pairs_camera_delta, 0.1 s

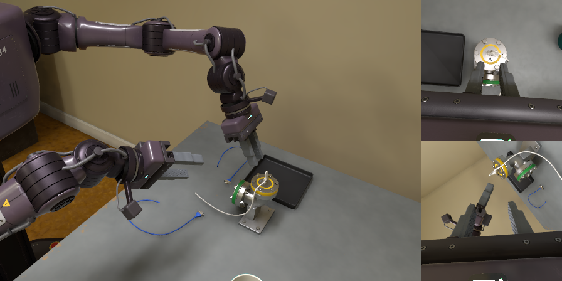R -44 55 728, 78 7 62, -55 53 64, 50. L 109 42 855, 36 88 32, -51 47 -72, 23. Camera 722, 7 -81 -58

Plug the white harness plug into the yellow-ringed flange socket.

R: position x=+0 y=+1 z=+0 rotation rx=+0.0 ry=-0.1 rz=+0.0 | L: position x=+13 y=+28 z=+11 rotation rx=+2.6 ry=-2.2 rz=+3.4 grip=-2
